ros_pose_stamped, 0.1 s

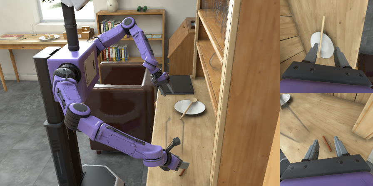R 637 -449 71, 55 57 -61, 72 -69 -1, 48. L 574 74 154, 51 -4 -86, -81 30 -50, 51. Camera 588 -1362 863, -12 89 -44, 99 11 -3
right_pose: {position: {x: 0.6374, y: -0.4489, z: 0.0715}, orientation: {x: -0.827, y: -0.349, z: -0.404, w: 0.175}}
right_gripper: {position: 0.0483}
left_pose: {position: {x: 0.5742, y: 0.0735, z: 0.1537}, orientation: {x: -0.567, y: 0.779, z: -0.175, w: 0.203}}
left_gripper: {position: 0.0506}

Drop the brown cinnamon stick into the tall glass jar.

right_pose: {position: {x: 0.6382, y: -0.4491, z: 0.0645}, orientation: {x: -0.827, y: -0.350, z: -0.405, w: 0.170}}
left_pose: {position: {x: 0.5732, y: 0.0736, z: 0.1542}, orientation: {x: -0.567, y: 0.779, z: -0.176, w: 0.203}}
